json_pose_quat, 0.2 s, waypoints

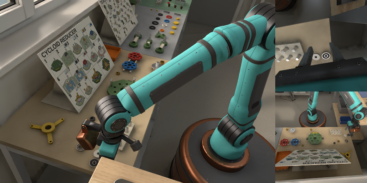R 583 434 786, 0 0 -100, 0 100 0, 50. Camera 461 851 1465, 11 -76 -64, -97 -23 10
{"arm": {"position": [0.583, 0.434, 0.786], "rotation": [0.001, 0.000, -1.000, 0.001], "gripper": 0.050}}

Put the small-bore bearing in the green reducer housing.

{"arm": {"position": [0.599, 0.435, 0.784]}}
